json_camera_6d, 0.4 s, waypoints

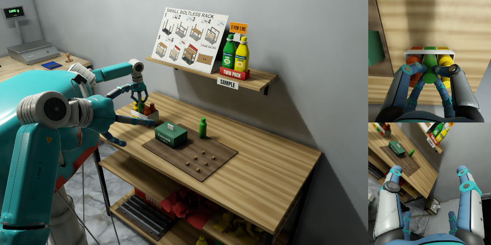R -137 -18 689, 54 1 84, 81 26 -52, 126, tips 0 -73 123, 72 0 123, 0 72 123, -72 0 123. L -254 -123 1639, 3 86 52, -99 8 -7, 18, tips 0 16 122, 17 0 121, 0 -16 122, -16 0 121. Base. Camera 905, -1 -85 -52
{"right": {"position": [-0.137, -0.018, 0.689], "rotation": [0.224, -0.965, -0.132, 0.811, 0.260, -0.524], "gripper": 0.126, "thumb": [0.000, -0.073, 0.123], "index": [0.072, 0.000, 0.123], "middle": [0.000, 0.072, 0.123], "ring": [-0.072, 0.000, 0.123]}, "left": {"position": [-0.254, -0.123, 1.639], "rotation": [0.104, 0.511, -0.853, -0.994, 0.081, -0.073], "gripper": 0.018, "thumb": [0.000, 0.016, 0.122], "index": [0.017, 0.000, 0.121], "middle": [0.000, -0.016, 0.122], "ring": [-0.016, 0.000, 0.121]}, "base": [0.000, 0.000, 0.000]}

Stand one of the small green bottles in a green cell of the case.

{"right": {"position": [-0.137, -0.018, 0.689], "rotation": [0.225, -0.965, -0.133, 0.811, 0.261, -0.524], "gripper": 0.126, "thumb": [0.000, -0.073, 0.123], "index": [0.072, 0.000, 0.123], "middle": [0.000, 0.072, 0.123], "ring": [-0.072, 0.000, 0.123]}, "left": {"position": [-0.254, -0.097, 1.656], "rotation": [0.103, 0.512, -0.853, -0.994, 0.081, -0.072], "gripper": 0.004, "thumb": [0.000, -0.006, 0.108], "index": [-0.011, 0.000, 0.102], "middle": [0.000, 0.016, 0.099], "ring": [0.011, 0.000, 0.103]}, "base": [0.000, 0.000, 0.000]}
